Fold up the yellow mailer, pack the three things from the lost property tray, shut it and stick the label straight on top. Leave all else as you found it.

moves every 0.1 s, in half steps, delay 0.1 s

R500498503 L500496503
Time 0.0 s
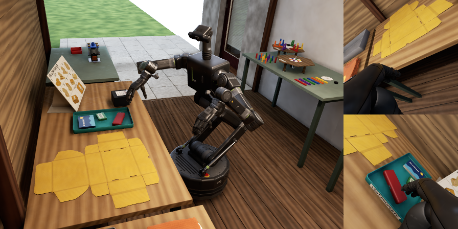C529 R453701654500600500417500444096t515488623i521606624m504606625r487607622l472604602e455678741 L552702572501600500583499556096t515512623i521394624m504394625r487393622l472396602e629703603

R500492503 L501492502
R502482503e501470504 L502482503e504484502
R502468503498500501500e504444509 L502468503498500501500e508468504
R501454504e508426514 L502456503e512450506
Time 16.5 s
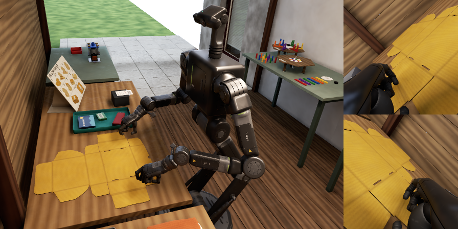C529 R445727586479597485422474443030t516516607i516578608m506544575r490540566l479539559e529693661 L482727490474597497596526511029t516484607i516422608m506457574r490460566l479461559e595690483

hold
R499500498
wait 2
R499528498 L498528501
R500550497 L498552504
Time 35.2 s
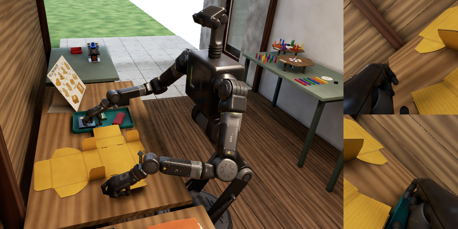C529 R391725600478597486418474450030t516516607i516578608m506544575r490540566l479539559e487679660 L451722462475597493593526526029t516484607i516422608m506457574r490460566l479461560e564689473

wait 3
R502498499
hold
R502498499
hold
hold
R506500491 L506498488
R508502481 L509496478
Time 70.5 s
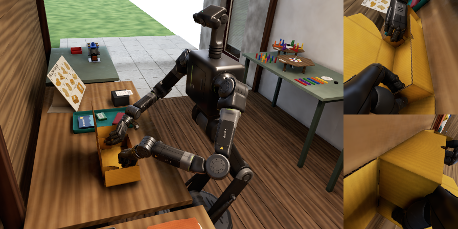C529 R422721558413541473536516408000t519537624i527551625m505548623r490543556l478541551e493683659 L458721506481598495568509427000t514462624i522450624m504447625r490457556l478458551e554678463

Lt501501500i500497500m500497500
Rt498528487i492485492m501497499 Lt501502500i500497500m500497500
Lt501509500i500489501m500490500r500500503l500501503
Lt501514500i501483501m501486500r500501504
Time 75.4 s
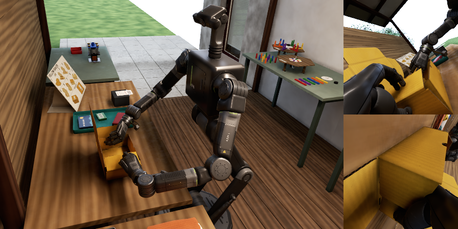C529 R422721558413541473537516408000t515539624i524552625m507551625r490543556l478541551e493683659 L459713504461568562536574442041t514482625i524426625m506426625r490460566l478461559e557688474

L484502535472500483500t501497500
L486506525472500483500
L492506516476500485500
L494506509480500487500t501497499
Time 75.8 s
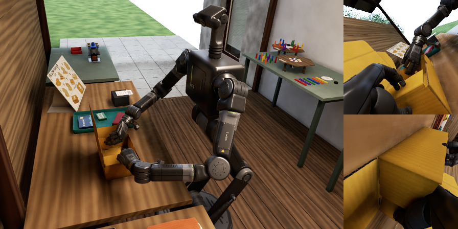C529 R423721558413541473537516408000t515539624i524552625m507551625r490543556l478541551e493683659 L457714509469581550542559431040t515481625i524426625m506426625r490460566l478461559e555686472

L496508508483500488500
L498506507490500493500
Lm500500501
hold
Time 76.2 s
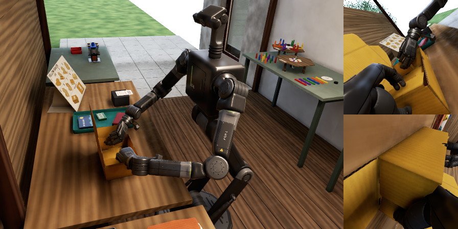C529 R423721558413541473537516408000t515539624i524552625m507551625r490543556l478541551e493683659 L456715510474587541546548425040t515481624i524426625m506426625r490460566l478461559e553683469

L500502503500500500500m500501501
hold
hold
Lt501497500m500501499
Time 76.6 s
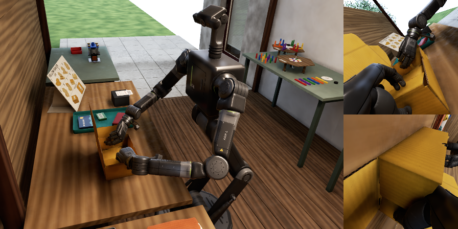C529 R423721558413541473537516408000t515539624i524552625m507551625r490543556l478541551e493683659 L456715510474588540546548425040t515481624i524426625m506426626r490460566l478461559e553683469

R497508502t500533482i495480489m499494497 L500502503498500497500t501500500i500505500
R497510502503500500500t500535481i494479489 L497506502490498493500t500501500
R497512502503500498500 L497508502484498489500i500505500
R497514502505500496500t501535481m499493497 L498508501486500491500t501492499i499502499m500503499
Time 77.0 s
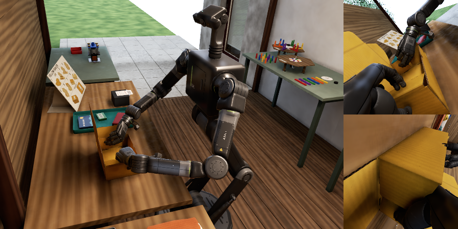C529 R423721558413542473537516408000t515539624i523552625m506550625r490543556l478541551e492683659 L456716510477590536548543423039t515482624i524429626m506426625r490460566l478461559e553683468

R494516502504500495500 L499508498t501491499r500500499l500499499
R494518502505500494500 L502512496498500497500t501491499m500503499r500499498
R494518502505500494500 L502514496t500494500i500502500l501499498
R494520502506500495500 L502520499i500503500m500503500r500500498
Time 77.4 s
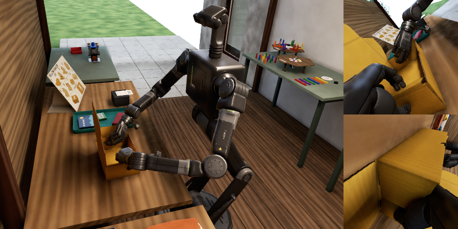C529 R423722558415546473538516409000t515539624i523552625m506550624r490543556l478541551e491682659 L457717509480593531549537421032t515476623i523430625m506428624r490459565l478460558e551681467

R491520502505500496500 L500524500t500498500i500504500m500504500
R491518502505500496500 L499524498t501497500i500504500m500504500r500500499
R492518503 L500528497t501495499
L500532497t501494499m500503500
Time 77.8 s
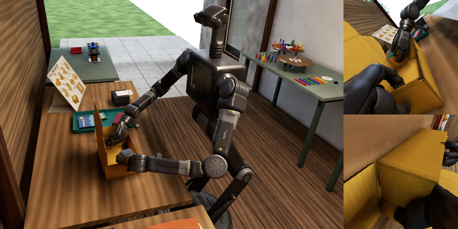C529 R423722558416547473538516409000t514539624i523552625m506550624r490543556l478541551e490682658 L457719509479593531548538421028t515476624i524433625m506431624r490459562l479460557e552682468

L500536500495500494500i500502500
L498536501487500490500
L500538503479500486500
L498538504477498482500
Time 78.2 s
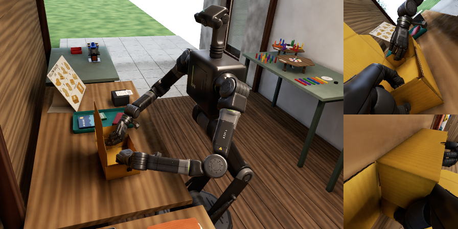C529 R423722558416547473538516409000t514539624i523552625m506550624r490543556l478541551e489681658 L457720509479595525549532419025t516474624i524435625m507433624r490458560l479460557e551682468

L500538503482498483500t500493499i499503499m500502499e484490495
L501538502492500486500t500492499m500503499r500501503l500500499
Lt500491498i499504499
Lt500490498m499504499
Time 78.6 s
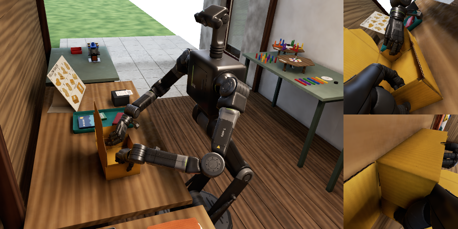C529 R423722558416547473538516409000t514539624i523552625m506550624r490543556l478541551e489681658 L456721509483598514551520416023t516473624i523436625m507434624r490458557l479460556e548679466

Ri495479488m500495497 Lt500489497i500504499r500501504l500500499
Lt500488497i500505499m500504499r500500503
Lt500487497m500505499l501499498
R493518500 Lt501486497i499505499r500500502l501499498
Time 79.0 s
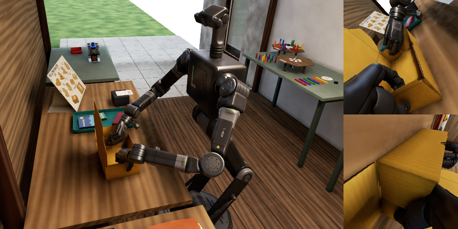C529 R423722558416548473538516409000t514539624i522552625m506550624r490543556l478541551e489681658 L456721509483598513551520416022t516473624i523437625m506435624r490458557l478460555e548679466

R493518500501500502500 L503534500502500493500t501484496r500501502
R490518500501500504500 Lt501483495i499505498m500505498r500501501l500499498
R490518500500500507500 Lt501485497m500504499r500501501
R490518500499500508500 Lt500487497i500503499m500503499l500499498
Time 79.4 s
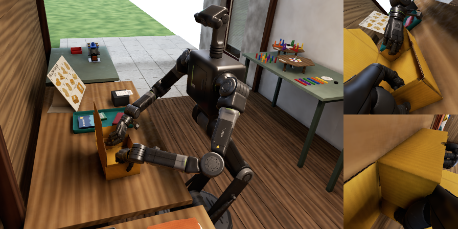C529 R423722558415546473538516409000t514539624i522552625m506550624r490543556l478541551e490682658 L456721509484598513551520416020t516473624i523438624m506436624r490457556l478459553e548679466

Lt500488497r500501500
Rt506534482i497484492m499486491 Lm500502499
Lt500489498i500502500l500500499
hold
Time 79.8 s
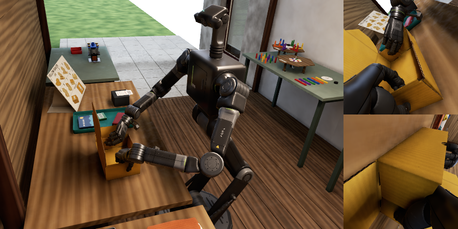C529 R423722558415544473537515408000t515539624i523552625m506549624r490543556l478541551e491682658 L456721509484598513550519416021t516474624i523438624m507437623r490456555l478458552e547679466

hold
R488522501502500503500t503529486i496488494m500491494l500501499
R488524501504500502500t502524490i497490496m500493496 Lm500501500r500500501
R486526501503500500500t502520492i497492497m500495497 Lt500490498i499501500
R484526499502500499500t501517493i498493497m498496497 Lt500491498m500500501
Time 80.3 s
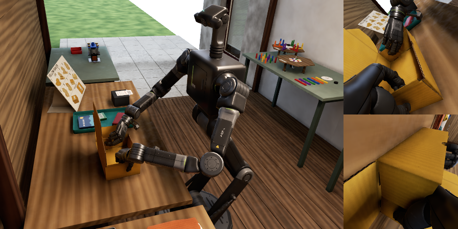C529 R423722558415544473537516409000t516539624i523552625m507549624r490543556l478542551e490682658 L456721509484598513551519416022t515474624i524438625m507437623r490456555l478458551e547678466

R483528500503500498500t501515494i498494497m499496498 Li500500499
R483528500t501514495m499497498 Lt500492498
Rt501513496i499494498m500497499 Lt500493499m499500500
Rt501512496i499495498 Lt501491498i500501500m499501499r500501501
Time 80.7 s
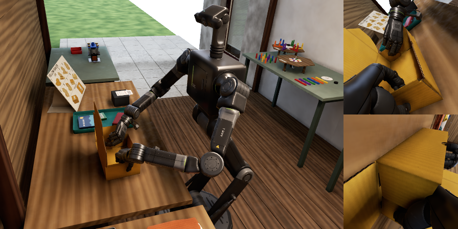C529 R423722557416546473538516409000t515538624i523553625m506550623r490543556l478542551e489682657 L456721509484598513551519416023t515474624i523437624m507436624r490456555l478458551e547679466

Rm500498499 Lt501487497i499503500m500503499
Rt501512496i499495498 Lt501485496i499504499m500504498
Rt501511496m500498499 Lt501484496i499504499m500504499
Lt501485497
